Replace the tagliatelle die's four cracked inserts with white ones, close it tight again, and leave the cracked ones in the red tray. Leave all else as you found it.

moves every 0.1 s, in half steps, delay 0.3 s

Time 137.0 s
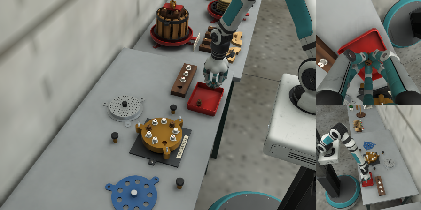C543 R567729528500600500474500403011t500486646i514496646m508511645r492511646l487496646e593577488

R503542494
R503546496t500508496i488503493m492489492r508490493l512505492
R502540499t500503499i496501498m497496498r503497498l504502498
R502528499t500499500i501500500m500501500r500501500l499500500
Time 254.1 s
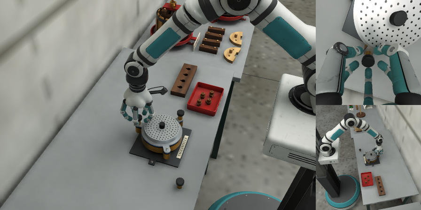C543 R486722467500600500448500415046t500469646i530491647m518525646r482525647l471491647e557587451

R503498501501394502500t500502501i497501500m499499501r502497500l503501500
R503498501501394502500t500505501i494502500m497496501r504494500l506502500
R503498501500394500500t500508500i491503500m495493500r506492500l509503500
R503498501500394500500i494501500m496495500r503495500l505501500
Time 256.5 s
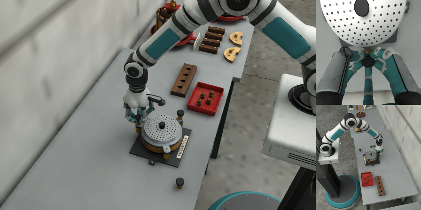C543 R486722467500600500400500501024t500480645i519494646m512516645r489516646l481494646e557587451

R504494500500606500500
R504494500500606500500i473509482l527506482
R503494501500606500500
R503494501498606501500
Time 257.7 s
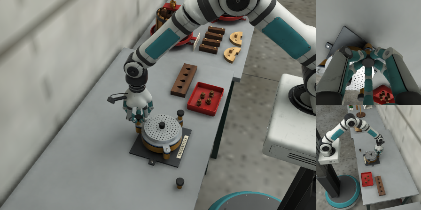C543 R486723468501600500572500569023t500480645i519494646m512516645r489516646l481494646e557588451

R503496501500580500500i501500500m500501500r500501500l499500500
R503496501500538500500m500501499
Rt500500499i500500499r499500499l500499499
Rt500498499i501500499m500501499r499500499l499499499
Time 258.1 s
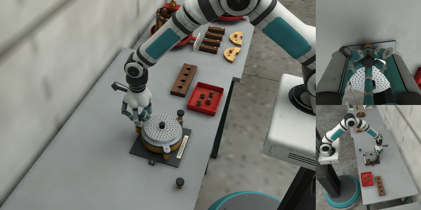C543 R486722467500600500600500505027t500478646i521493647m513517646r488518647l479494647e557587451

Rt500494500i506498499m503505500r496504499l494497499
R503498501500496500500t500491501i509497500m506508501r493508500l491497500
R503498501500464500500t500494501i507498501m505506501r495507501l493498501
R503498501500422500500r497504501
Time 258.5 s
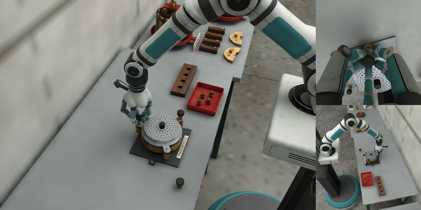C543 R486722467500600500600500501031t500475645i522493646m513519645r487519646l478493646e557587451

R503498501500400500500
R503498501500394500500
R503498501500394500500
R503498501500394500500
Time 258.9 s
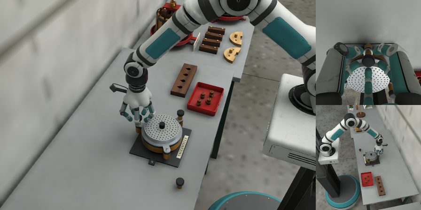C543 R486722467500600500589500546045t500469646i529491647m518525646r482525647l471491647e557587451

R503498501500394500500
R503498501500392500500
R503498501500392500500
R504498503499394498500
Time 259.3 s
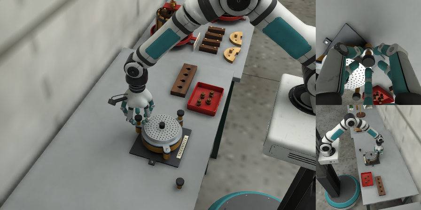C543 R486722467500600501529499596045t500469646i529491647m518525646r482525647l471491647e557587451

R504498503499394498500
R503498501500394500500
R503498501498394501500
R503496501500394500500
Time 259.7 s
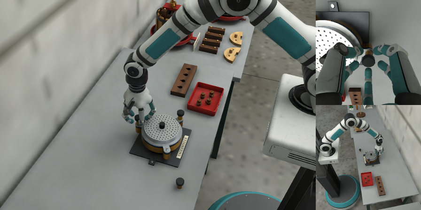C543 R486722468501600500452500588045t500469646i529491647m518525646r482525647l471491647e557587451

R503498501500394500500
R503498501500394500500
R503498501500394500500
R503498501500394500500
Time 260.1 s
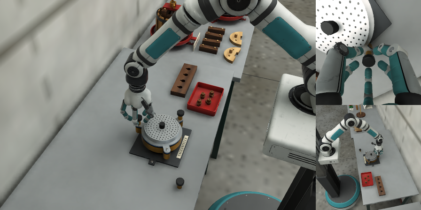C543 R486722467500600500404500528045t500469646i529491647m518525646r482525647l471491647e557587451

R503498501500394500500
R503498501500394500500
R503498501500392500500
R503498501500392500500
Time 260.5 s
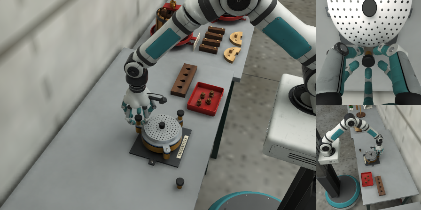C543 R486722467500600500413500452045t500469646i529491647m518525646r482525647l471491647e557587451

R503498501500394500500
R503498501500394500500
R503498501500394500500i499500500r500499500
R503498501500394500500t500503500i496501500m498497500r502497500l504501500
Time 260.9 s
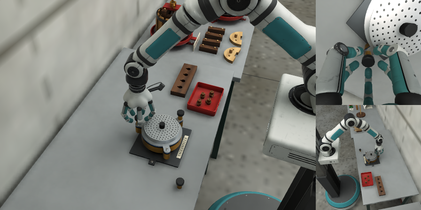C543 R486722467500600500473500404045t500469646i529491647m518525646r482525647l471491647e557587451

R503496501500394500500t500507500i493502500m496495500r504494500l507502500
R503496501498394501500t500510500i490503500m494492500r506492500l510503500
R503498501498394501500t500504500i494502500m497496500r503496500l505501500
R504498503500414500500t500504500i495502500m497496500r504495500l505502500
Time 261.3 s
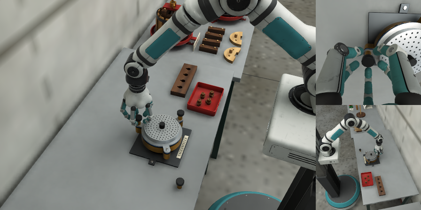C543 R486722467500600500550500413040t500472646i526491647m517523647r483523647l473492647e557587451

R503498501500456500500t500503499i495502497m497497498r503496498l505501498
R503498501500508500500t500511495i484505491m491488492r510487492l516505492
R503498501500560500500t500517490i475507483m486481485r515480484l524509484
R503498501500594500500t500514493i480506488m489485490r512483488l520507488
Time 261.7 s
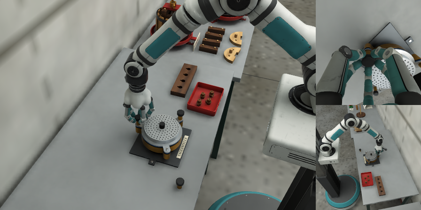C543 R486722467500600500589500455028t500478647i521494647m513517647r487517647l479493647e557587451

R503496501500606500500t500514492i479507487m488485489r511482487l520506487
R503496501500608500500t500516491i476508485m485483487r513479485l523507485
R503496501500606500500t500518489i473509482m484480484r514477482l526507482
R503496501500606500500
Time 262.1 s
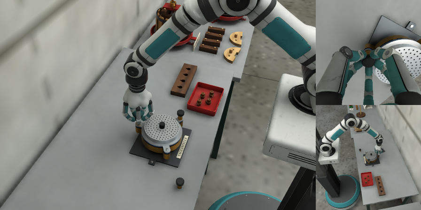C543 R486722467500600500550499413024t500480646i519493646m513515645r489517646l481494646e557587451

R503496501500606500500
R503496501500606500500t500518489
R503496501500606500500
R503496501500608500500
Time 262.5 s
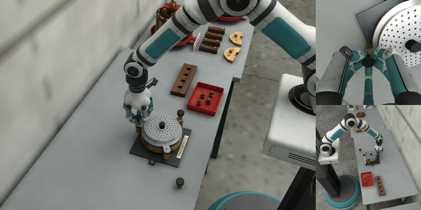C543 R486723467500600500473500404024t500480645i519494646m512515645r489516646l481494646e557587451

R503496501500608500500
R503496501500606500500
R503496501500606500500
R503496501500606500500
